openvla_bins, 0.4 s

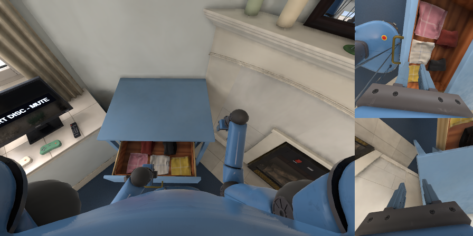R 276 66 798, 0 31 95, -100 0 0, 44. L -145 309 728, 0 34 94, 1 -94 34, 27. Base. Head 0 56. Camera 987, 0 -55 -83

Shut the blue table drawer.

128 128 128 128 128 128 119 128 128 128 128 128 128 73 115 128 128 128 128
